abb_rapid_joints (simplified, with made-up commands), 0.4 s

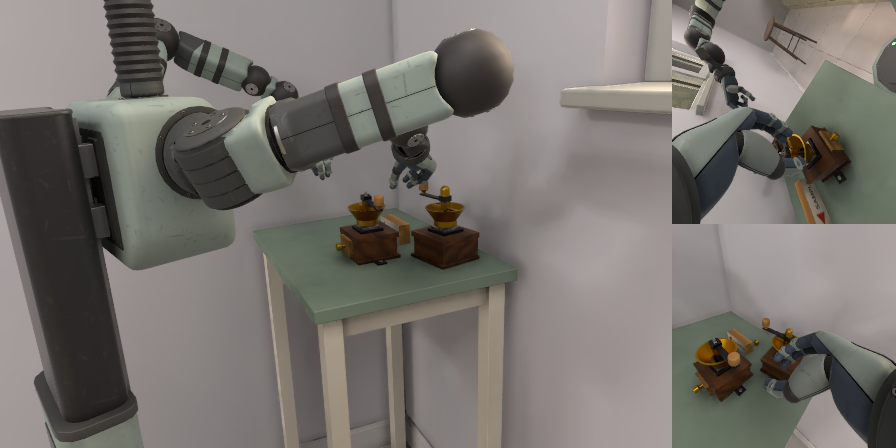R joints 115 50 69 122 36 16 -5, 503 -64 205, 2 64 -76, 100 -4 -1, 25, tips 13 21 104, 20 58 105, 5 58 105, -8 34 55. L joints 145 39 20 105 3 -44 -114, 482 180 201, 25 -7 -96, 20 98 -2, 31, tips 13 -17 104, 20 -61 105, 5 -61 105, -8 -33 55. Torso joints 760. Base. Camera -209 -808 429, 57 77 -28, 79 -61 -7
T_ROB_R: MoveAbsJ [115.3,49.8,69.1,122.1,36.2,15.6,-4.6], v10, fine, tool0;
T_ROB_R: g_MoveTo 24.7;
T_ROB_R: Set_thumb [12.6,20.7,103.9];
T_ROB_R: Set_index [20.4,58.2,105.3];
T_ROB_R: Set_middle [5.3,57.9,105.3];
T_ROB_R: Set_ring [-8.2,33.9,55.3];
T_ROB_L: MoveAbsJ [145.3,38.9,20.0,105.0,2.8,-43.6,-113.6], v10, fine, tool0;
T_ROB_L: g_MoveTo 31.3;
T_ROB_L: Set_thumb [12.6,-17.3,104.4];
T_ROB_L: Set_index [19.6,-61.0,105.1];
T_ROB_L: Set_middle [5.3,-61.4,104.9];
T_ROB_L: Set_ring [-8.3,-33.4,55.2];
Set_torso [759.6];
Set_base [0.0,0.0,0.0];

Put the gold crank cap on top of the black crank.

T_ROB_R: MoveAbsJ [115.3,49.8,69.1,122.3,36.3,15.6,-4.5], v10, fine, tool0;
T_ROB_R: g_MoveTo 24.8;
T_ROB_R: Set_thumb [12.7,20.6,104.0];
T_ROB_R: Set_index [20.3,58.1,105.3];
T_ROB_R: Set_middle [5.2,57.5,105.4];
T_ROB_R: Set_ring [-8.2,33.4,55.1];
T_ROB_L: MoveAbsJ [134.3,33.4,27.4,87.6,4.6,-53.5,-96.6], v200, fine, tool0;
T_ROB_L: g_MoveTo 32.4;
T_ROB_L: Set_thumb [12.6,-16.5,104.8];
T_ROB_L: Set_index [19.7,-61.9,105.6];
T_ROB_L: Set_middle [5.3,-61.5,105.4];
T_ROB_L: Set_ring [-8.3,-33.4,55.3];
Set_base [0.0,0.1,0.0];
